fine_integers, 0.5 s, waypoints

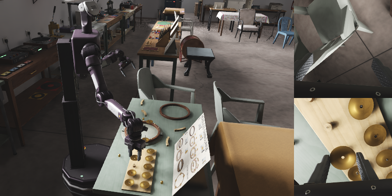R 285 -721 77, 0 0 -100, 71 -71 0, 48. L 399 318 195, 46 14 -88, -78 -41 -47, 110. Base. Camera 113 -1750 973, 19 87 -45, 98 -20 3
28491,-72066,7734,29007,12049,-16,4844,39906,31833,19497,-23187,14461,-4600,11000,0,0,0

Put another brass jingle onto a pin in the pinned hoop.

34521,-63973,10678,29042,12038,-18,3891,39914,31853,19490,-23193,14463,-4606,11000,0,1,0
